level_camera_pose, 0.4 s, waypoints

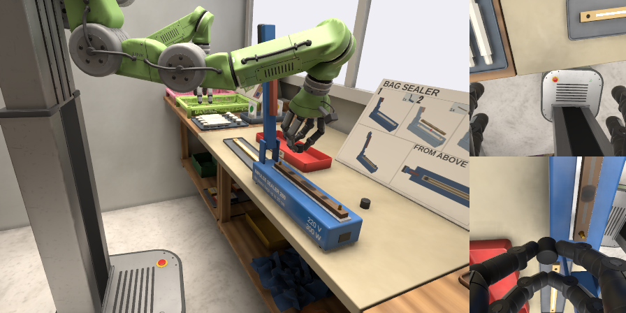R 167 251 694, -12 95 27, -92 -1 -39, 14, tips 18 -15 146, 18 15 146, -18 5 146, -18 -5 146. L -115 213 1075, 0 100 0, 22 0 -97, 126, tips 18 74 147, 18 -74 147, -18 -74 147, -18 74 147. Base. Camera 381, 1 39 92, 100 -3 0
R542563424488595527408499461014t500500500i500500500m500500500r500500500 L471553519500600500522500403126t500500500i500500500m500500500r500500500 B500500500

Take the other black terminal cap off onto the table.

R555575428489596527408500461000t500531482i499457471m500460467r500540468
